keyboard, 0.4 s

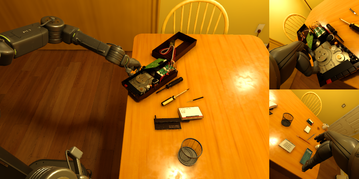R -48 507 76, 0 100 0, 100 0 -6, 81, tips 13 -10 103, 18 89 104, 3 90 105, -11 90 102, -24 88 86. L -19 701 694, 1 100 0, -72 1 -69, 7, tips 15 -25 91, 15 -54 92, 6 -37 62, -8 -33 56, -18 -32 50. Camera 808, -2 77 64, 100 2 0

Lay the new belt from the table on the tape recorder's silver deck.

L> r60 w1
